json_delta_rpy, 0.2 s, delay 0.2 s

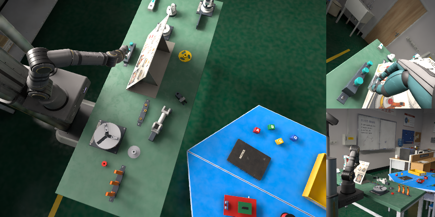R 357 375 119, 2 18 -98, 8 98 18, 1, tips 13 30 105, 13 50 106, 5 38 54. Base. Camera 789 -223 1212, -10 30 -95, 95 31 0

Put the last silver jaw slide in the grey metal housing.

{"arm": {"position": {"x": 2.1, "y": -47.5, "z": 3.5}, "rotation": {"roll": 0.0, "pitch": 0.2, "yaw": -1.7}, "grip": 0.00}}
